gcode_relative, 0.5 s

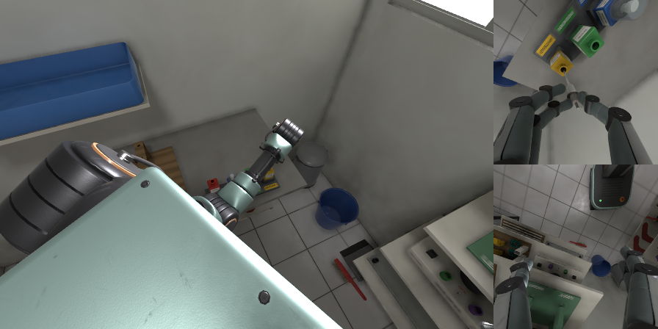R 375 -404 368, 0 0 -100, 0 100 0, 126, tips 0 -75 146, 12 74 147, -12 74 147. L 562 305 208, 21 34 -92, -24 93 29, 10, tips 0 10 146, 12 -23 147, -12 -11 143. Base. Head 40 55. Camera 109 45 875, 44 37 -82, 64 -77 0

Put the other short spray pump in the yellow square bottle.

T1 G91 G1 X-0.3 Y0.3 Z0.2
T2 G91 G1 X0.2 Y0.5 Z-8.5 A0.0 B0.0 C0.0 S0.0
